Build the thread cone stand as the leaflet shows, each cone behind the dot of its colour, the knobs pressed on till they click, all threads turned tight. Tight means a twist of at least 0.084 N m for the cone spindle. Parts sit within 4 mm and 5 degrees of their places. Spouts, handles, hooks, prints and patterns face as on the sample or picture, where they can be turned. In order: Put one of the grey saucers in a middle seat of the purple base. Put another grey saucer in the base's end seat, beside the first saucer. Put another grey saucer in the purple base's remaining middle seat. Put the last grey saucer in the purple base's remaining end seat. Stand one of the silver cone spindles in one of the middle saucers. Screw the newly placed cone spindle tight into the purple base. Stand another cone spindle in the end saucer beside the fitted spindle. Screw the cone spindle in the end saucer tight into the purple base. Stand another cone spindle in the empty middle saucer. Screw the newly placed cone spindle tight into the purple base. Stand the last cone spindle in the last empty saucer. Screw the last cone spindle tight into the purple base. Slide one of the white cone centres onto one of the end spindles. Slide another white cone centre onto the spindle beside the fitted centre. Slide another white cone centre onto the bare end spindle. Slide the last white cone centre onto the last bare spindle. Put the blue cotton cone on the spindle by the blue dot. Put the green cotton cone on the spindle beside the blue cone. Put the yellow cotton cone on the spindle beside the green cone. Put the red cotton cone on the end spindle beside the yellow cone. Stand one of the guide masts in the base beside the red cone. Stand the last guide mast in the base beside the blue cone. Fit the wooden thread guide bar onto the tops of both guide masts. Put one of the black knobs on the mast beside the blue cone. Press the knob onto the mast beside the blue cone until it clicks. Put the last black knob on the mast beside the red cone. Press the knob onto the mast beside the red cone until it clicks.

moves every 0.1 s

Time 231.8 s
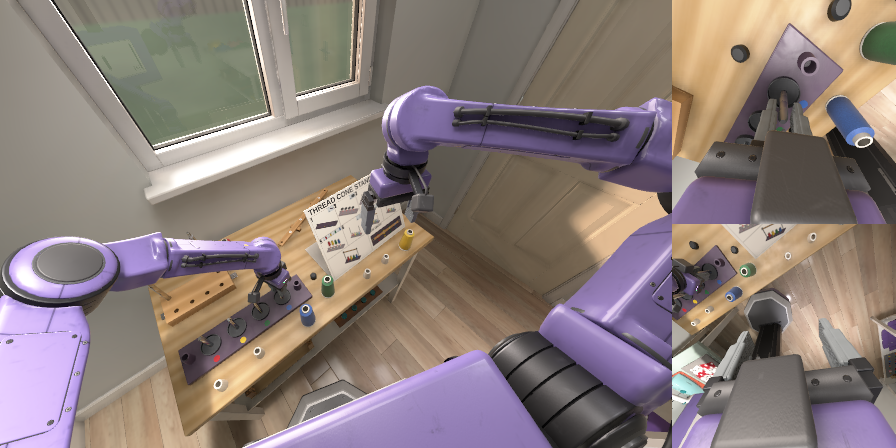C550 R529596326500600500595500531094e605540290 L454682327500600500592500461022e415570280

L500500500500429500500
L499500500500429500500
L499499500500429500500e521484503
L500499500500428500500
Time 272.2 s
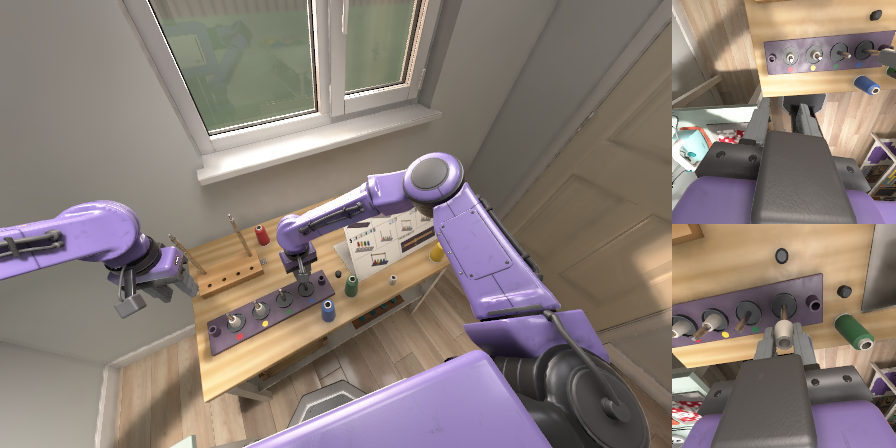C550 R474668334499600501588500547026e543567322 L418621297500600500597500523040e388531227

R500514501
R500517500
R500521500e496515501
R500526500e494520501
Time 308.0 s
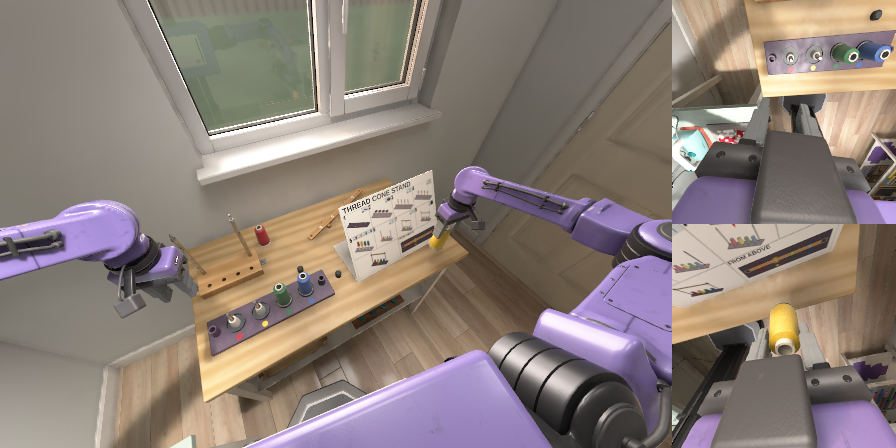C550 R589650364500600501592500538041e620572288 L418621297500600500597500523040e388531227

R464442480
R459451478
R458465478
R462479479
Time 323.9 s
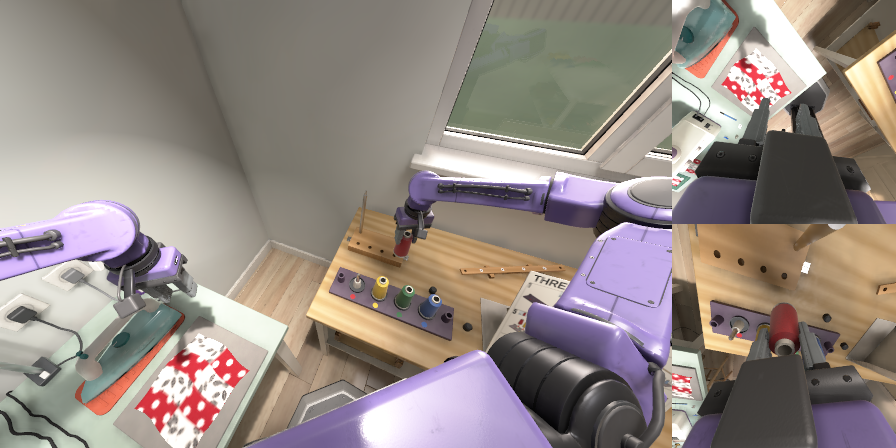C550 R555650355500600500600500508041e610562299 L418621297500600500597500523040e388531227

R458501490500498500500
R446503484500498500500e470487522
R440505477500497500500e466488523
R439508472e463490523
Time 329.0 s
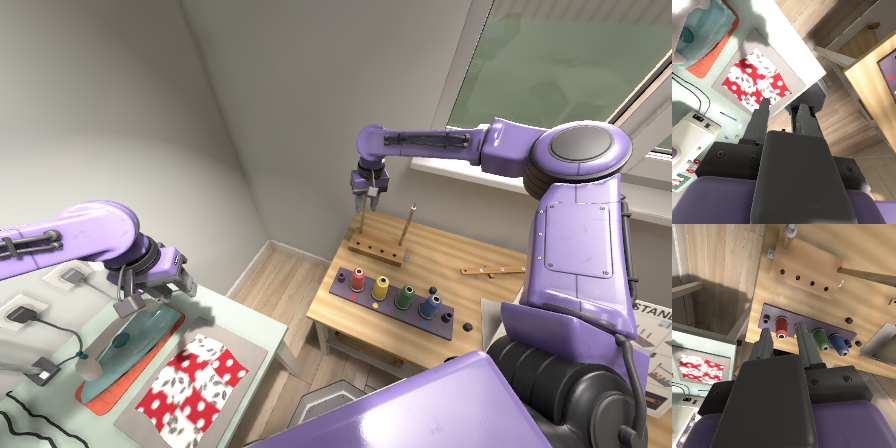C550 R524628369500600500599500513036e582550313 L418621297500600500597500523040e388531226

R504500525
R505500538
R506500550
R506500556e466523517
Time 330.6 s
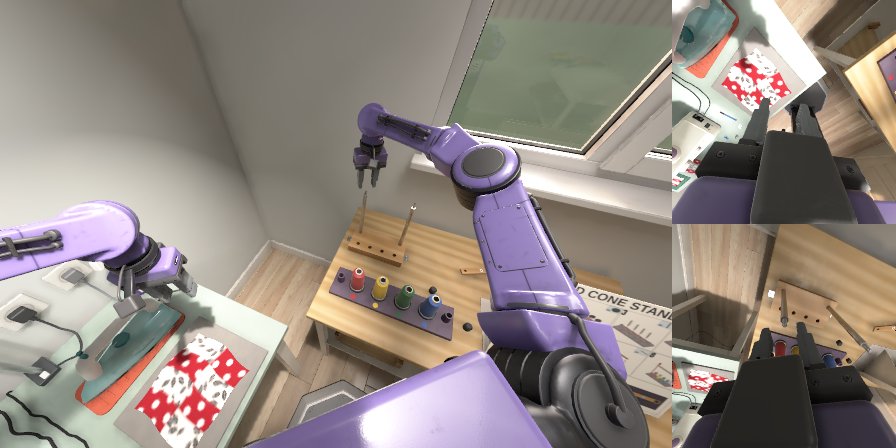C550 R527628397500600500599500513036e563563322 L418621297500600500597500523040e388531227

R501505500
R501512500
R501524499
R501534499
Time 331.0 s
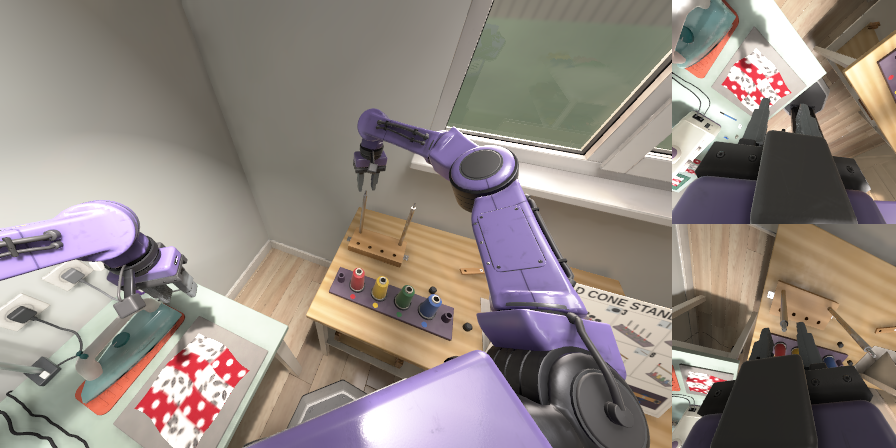C550 R527633397500600500599500513036e563564322 L418621297500600500597500523040e388531227

R501541499
R501543500
R500535500
R500524500
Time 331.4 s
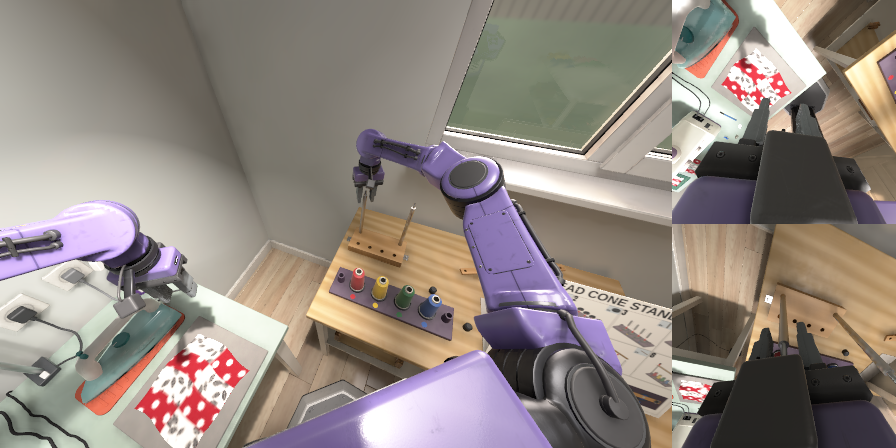C550 R527646397500600500599500513036e562570323 L418621297500600500597500523040e388531226

R500513500
hold
hold
hold
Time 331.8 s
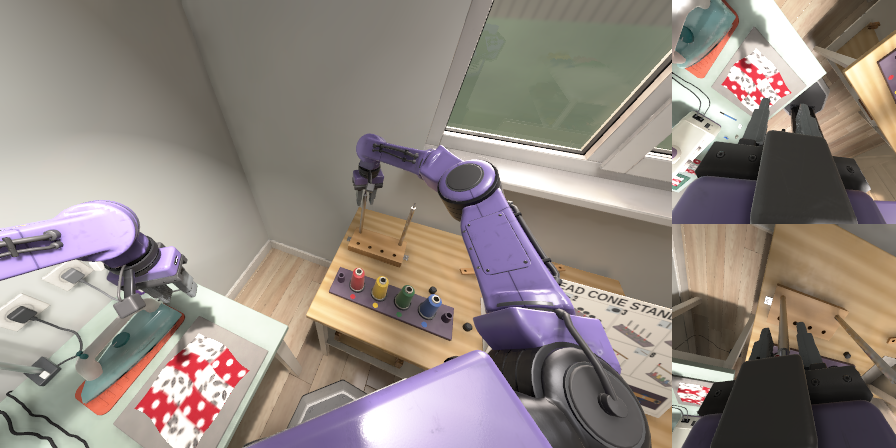C550 R527648397500600500599500513036e561571324 L418621297500600500597500523040e388531227

R500500500500500500464
hold
hold
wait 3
R500494500
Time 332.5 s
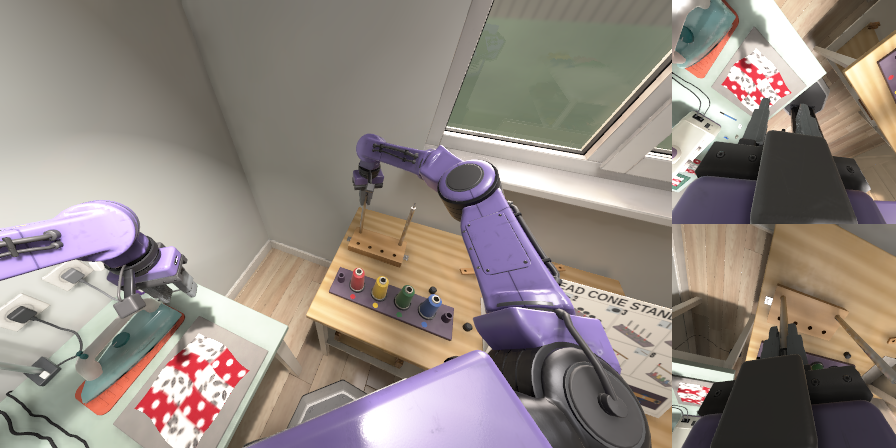C550 R527648397500600500599500513013e561571324 L418621297500600500597500523040e388531227

R500486499
R499472498
R498462494e510479496
R492459480e520471493
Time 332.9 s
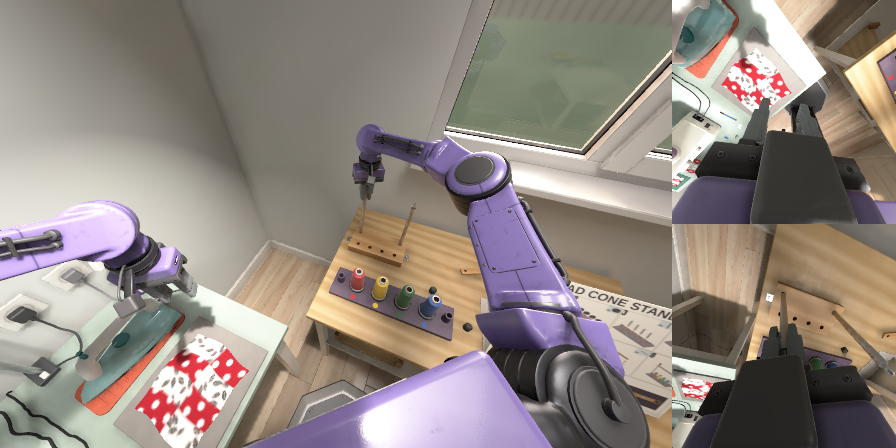C550 R527640396500600500599500513013e563567323 L418621297500600500597500523040e388531226

R486463464e528466489
R480470450
R477476444
R478484446
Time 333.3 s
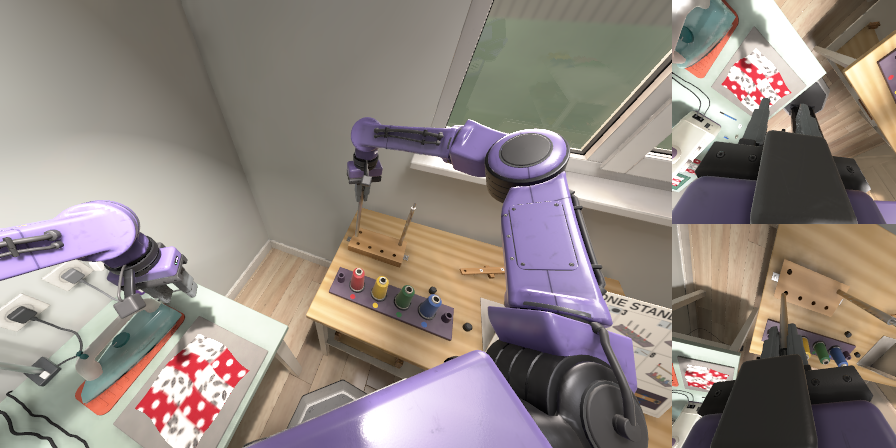C550 R520630381500600501599500513013e572556319 L418621297500600500597500523040e388531227

R481490453
R487496466
R491499477
R492500480e505496497
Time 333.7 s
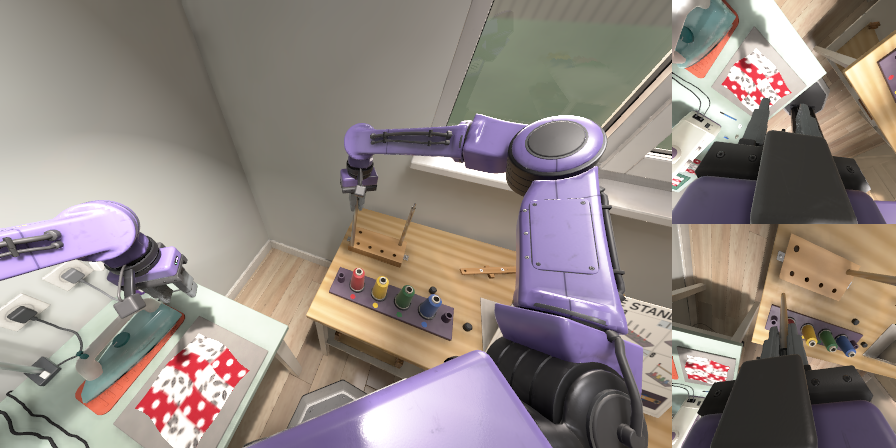C550 R516628369500600500599500513013e576549315 L418621297500600500597500523040e388531227

R491501476e505496497
R486503465e505493495
R481506454e503490494
R479509449e500489494
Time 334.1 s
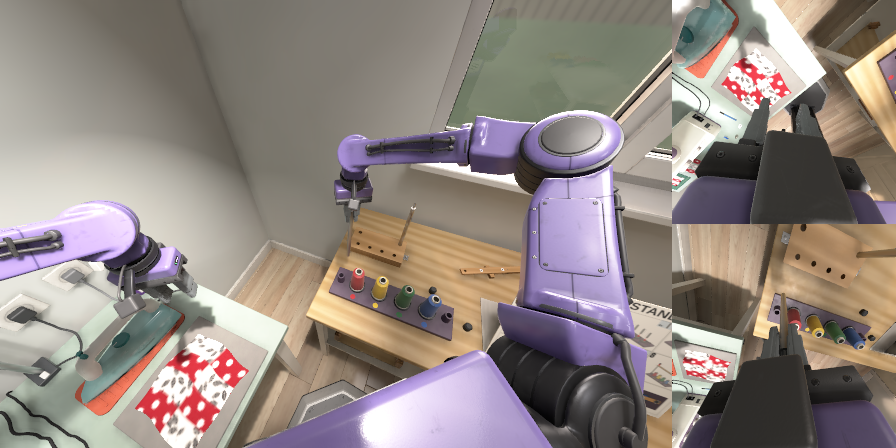C550 R511630357500600501599500513013e577547314 L418621297500600500597500523040e388531227

R480511450e497491496
R485510461
R490508473
R495504485
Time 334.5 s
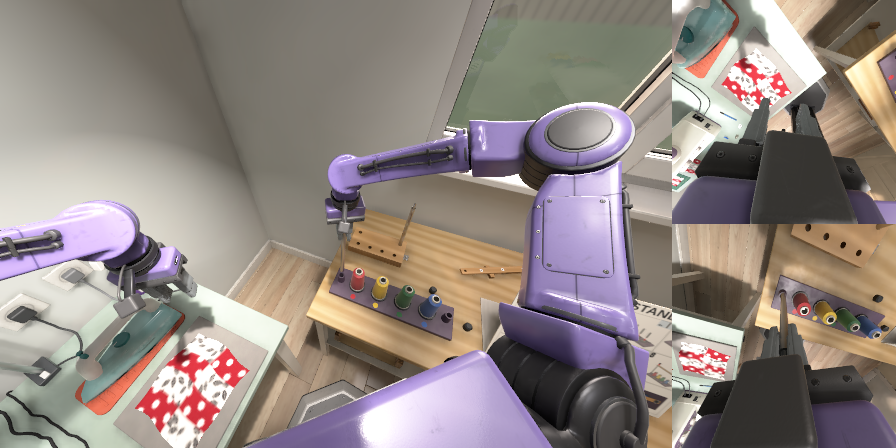C550 R506633345500600500599500513013e576544313 L418621297500600500597500523040e388531227

R498502493
hold
hold
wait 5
R500503500
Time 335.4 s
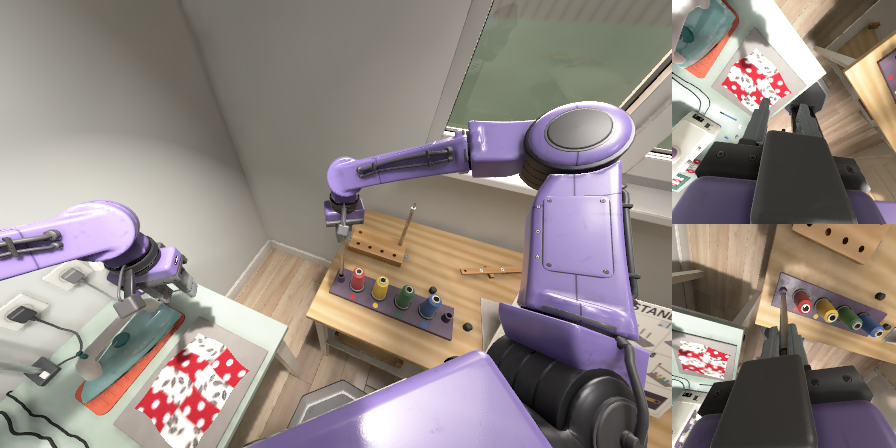C550 R506633344500600500599500513013e576544312 L418621297500600500597500523040e388531227

R499507500
R500510501
R500511501
R500511500
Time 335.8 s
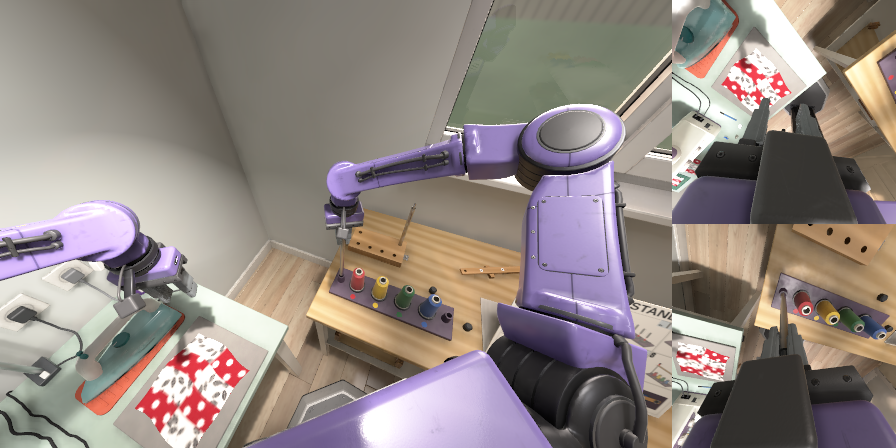C550 R506636344500600500599500513013e575545313 L418621297500600500597500523040e388531227

R500509500
hold
R500502500
hold
hold
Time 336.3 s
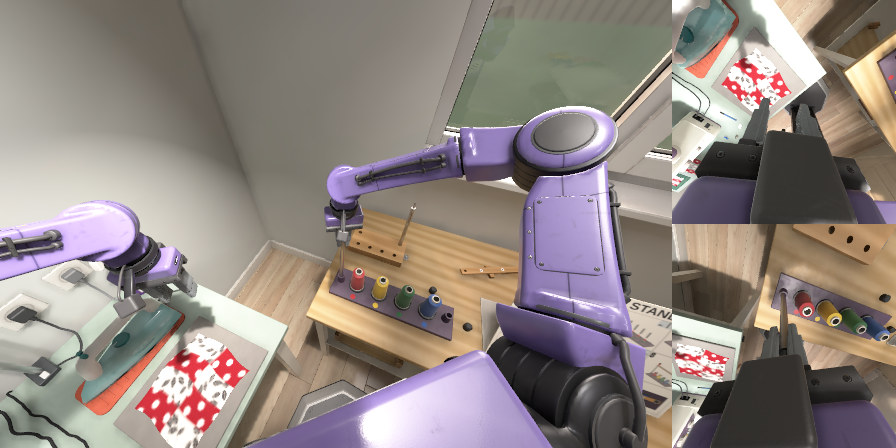C550 R506638344500600500599500513013e575546314 L418621297500600500597500523040e388531227

R500503500
R500507500
R500514500e498509505
R500518500
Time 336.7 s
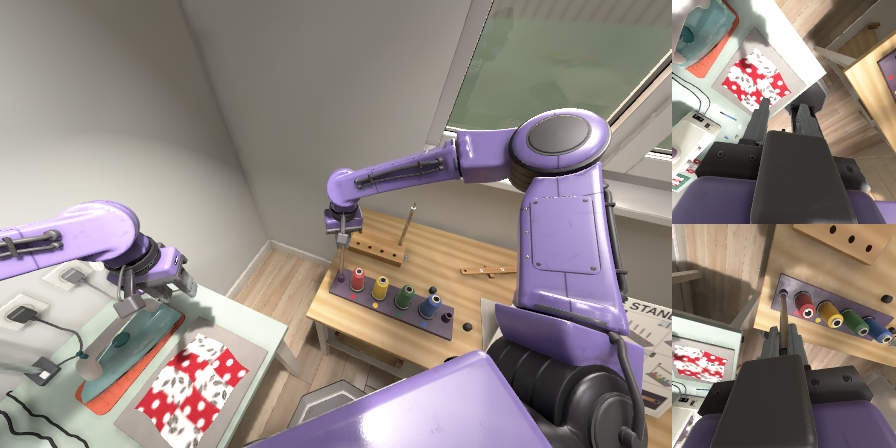C550 R506641344500600500599500513013e574547315 L418621297500600500597500523040e388531227

R500517500
R500513500
hold
R500503500500500500519
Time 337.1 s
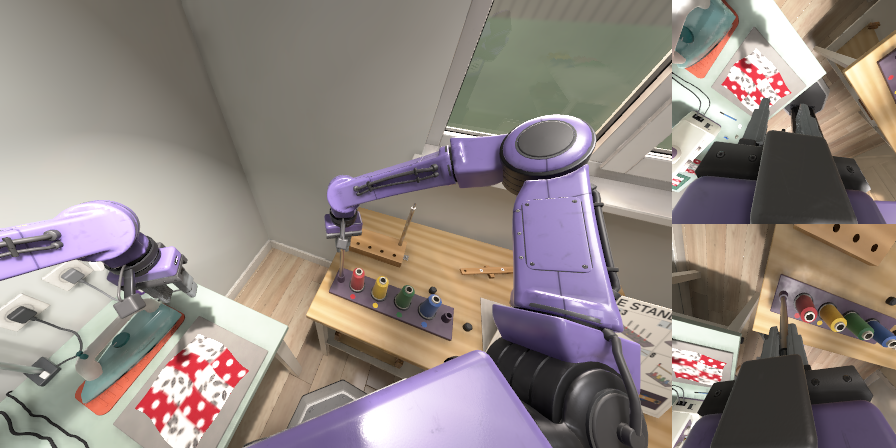C550 R506645344500600500599500513013e573549316 L418621297500600500597500523040e388531227

hold
hold
hold
hold
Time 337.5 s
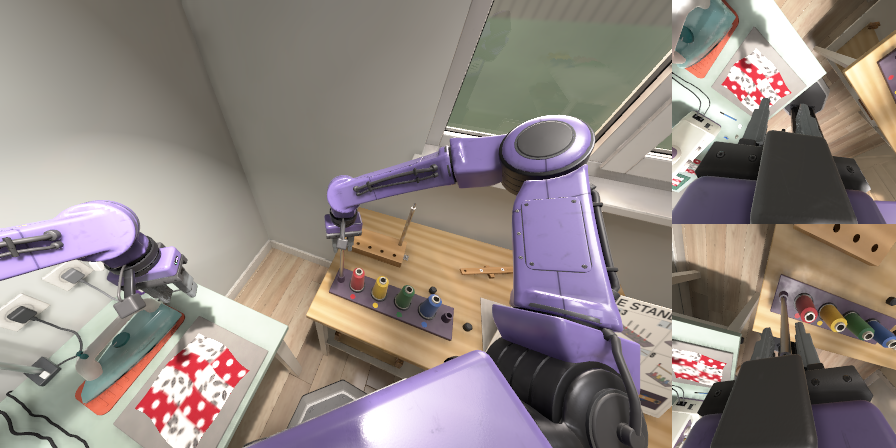C550 R506646344500600500599500513032e573550316 L418621297500600500597500523040e388531227

hold
R500494499
R500486499
R500473500
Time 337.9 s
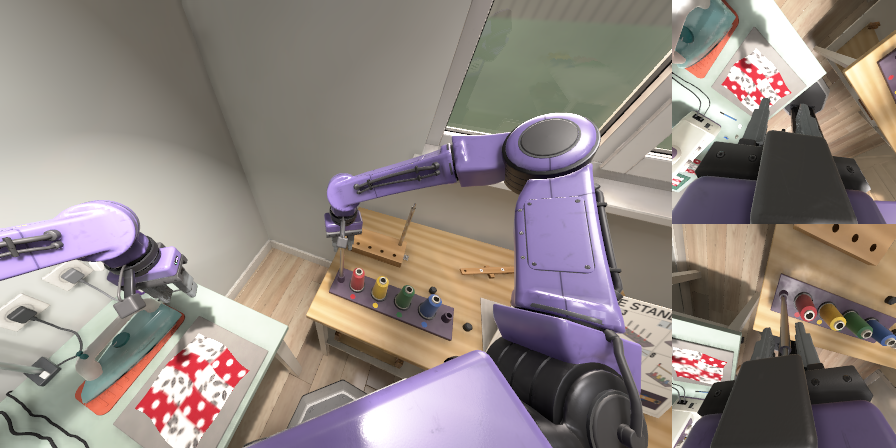C550 R506643344500600500599500513032e574549315 L418621297500600500597500523040e388531227

R500461500e508485490
R500455500e509484489
R500455500e508485489
R500465500
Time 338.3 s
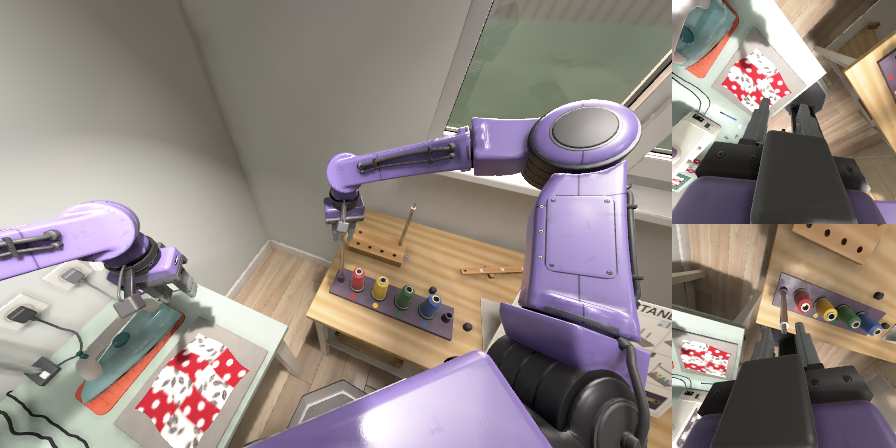C550 R506629344500600500599500513032e576544312 L418621297500600500597500523040e388531227

R501476501
R506486504
R514491508500500500504
R528495516
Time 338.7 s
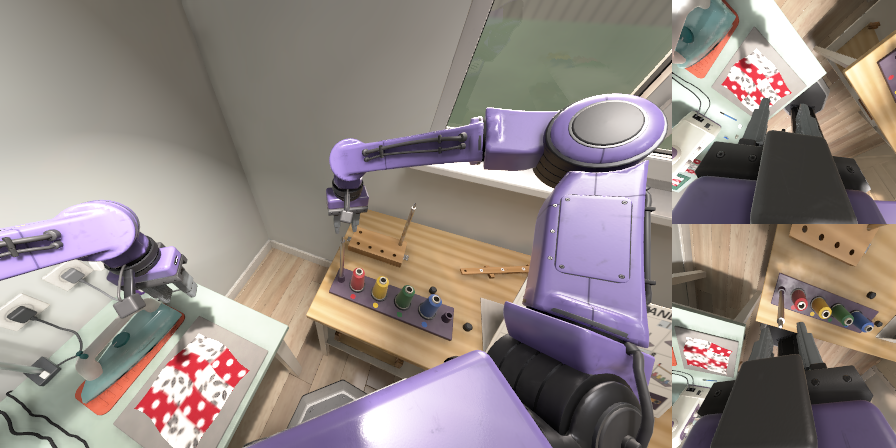C550 R508624346500600500599500513036e579541310 L418621297500600500597500523040e388531227

R541497524e528510495
R551499530e532514494
R556500533e533516493
R558501534e530516492
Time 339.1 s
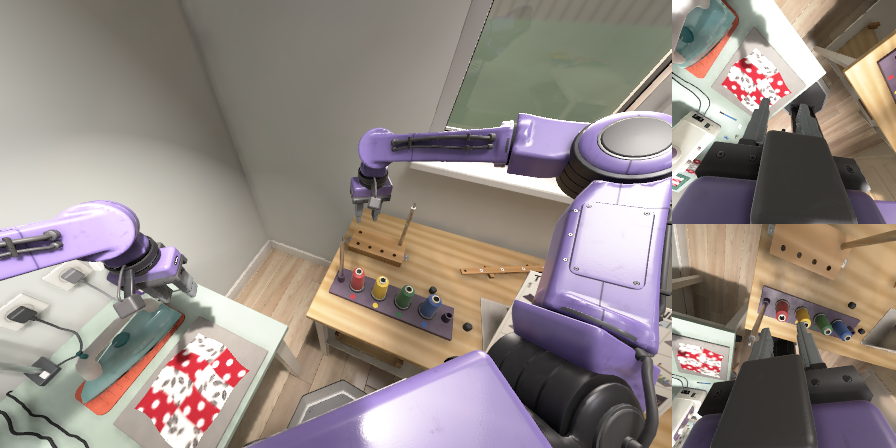C550 R525623356499600500599501513036e588545308 L418621297500600500597500523040e388531227

R558501534e527516493
R558502534500499499500e523516494
R558504535e520516495
R558507535e516517497
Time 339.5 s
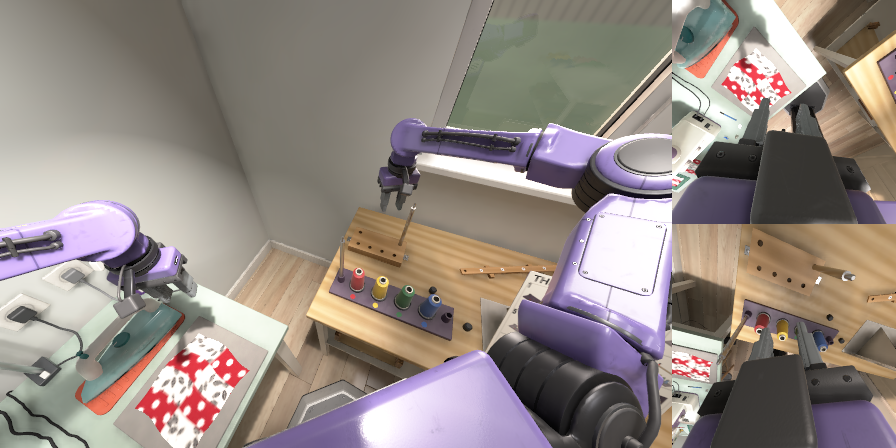C550 R544624367500600500599500514036e597551306 L418621297500600500597500523040e388531227

R557508534
R554509532
R548509528
R537508522
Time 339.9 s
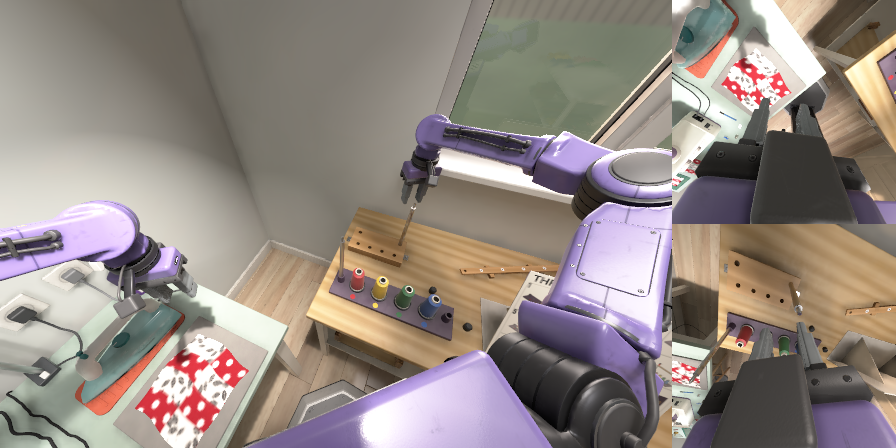C550 R562627378500600500599500514036e600555305 L418621297500600500597500523040e388531227

R525506515
R513503508
hold
R501500501
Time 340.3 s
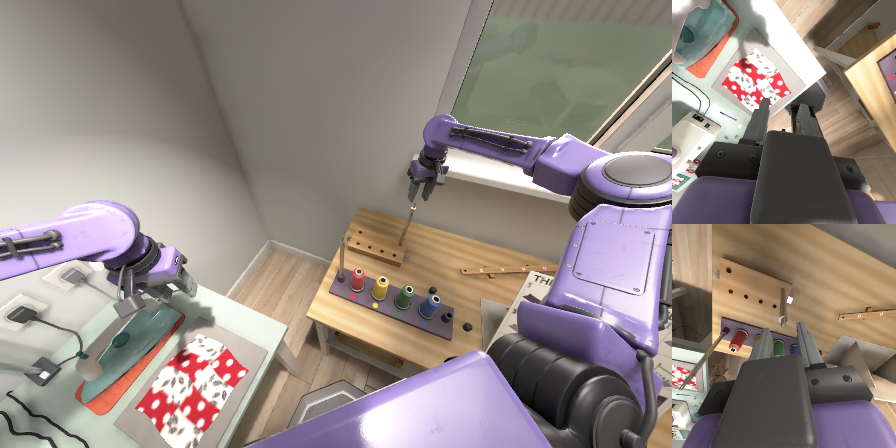C550 R567628381500600500599500514036e601557306 L418621297500600500597500523040e388531227

hold
R500500500
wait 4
R499505500
R499511500
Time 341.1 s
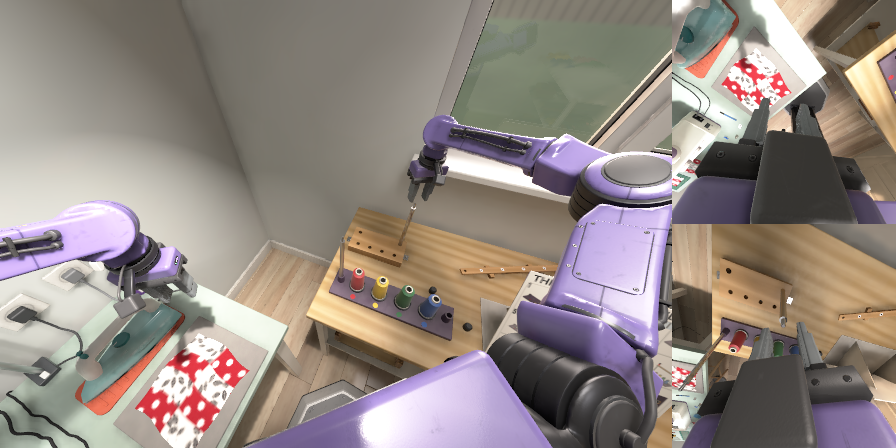C550 R567629381500600500599500514036e601557306 L418621297500600500597500523040e388531227

R499523500500501501500e500510504
R499533500e500514505
R500541500e499516506
R500542500e497515507
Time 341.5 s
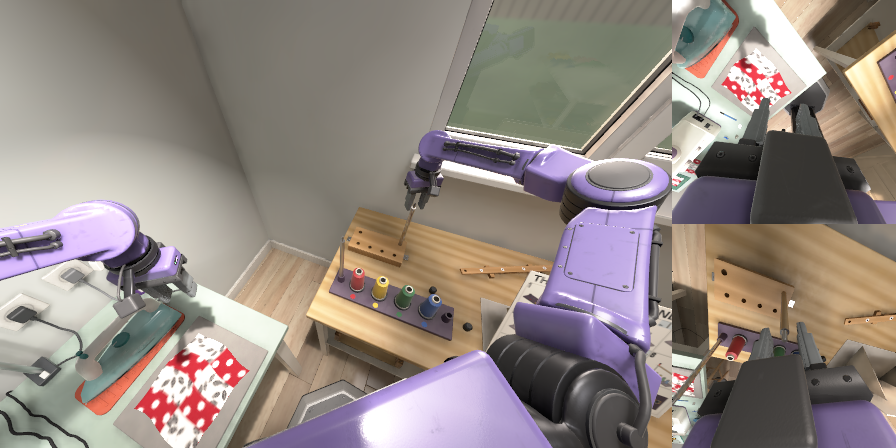C550 R566640381500600500599500513036e600560307 L418620297500600500597500523040e388531227

R500535500
R500525500
R500513500
hold
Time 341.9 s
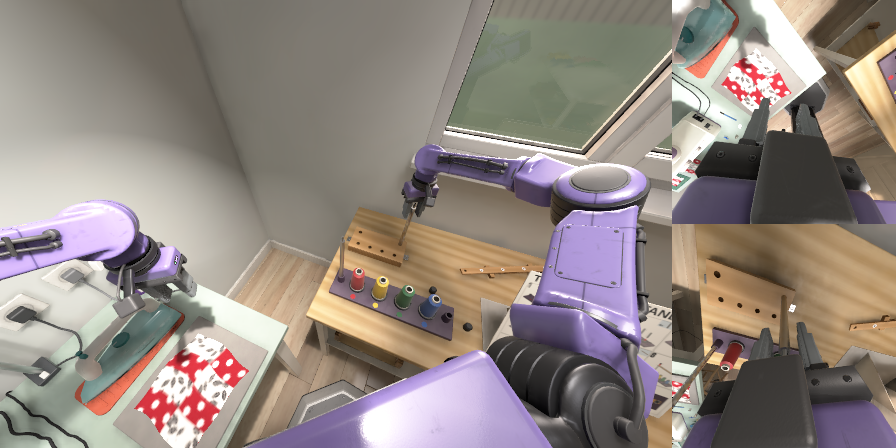C550 R566648381499600500599501513036e599564309 L418620297500600500597500523040e388531226

hold
hold
R500500500500500500464
hold
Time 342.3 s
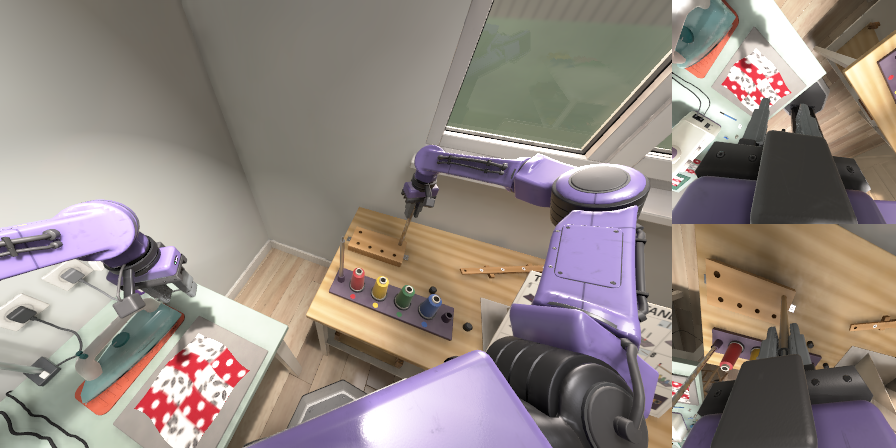C550 R566648381499600500599501513013e599564309 L418620297500600500597500523040e388531227

hold
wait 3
R500494500
R500486500
R499471499
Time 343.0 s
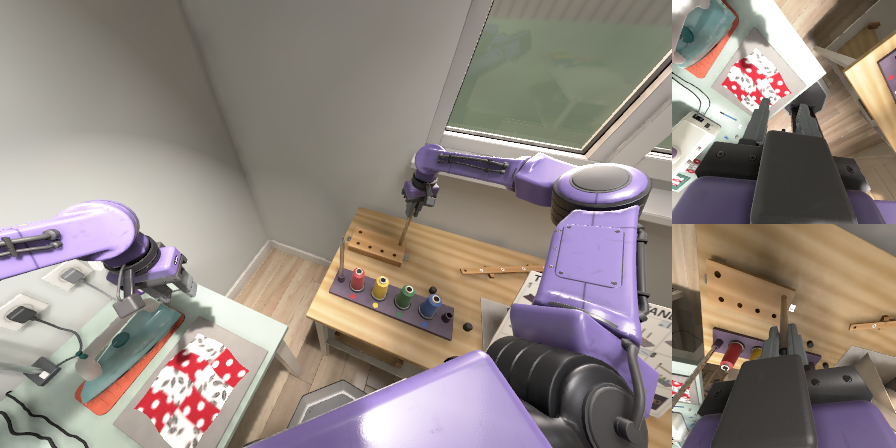C550 R566647381499600500599501513013e599563309 L418620297500600500597500523040e388531226

R498458498
R495447494e507483489
R492440489e508481487
R489436486e507480486
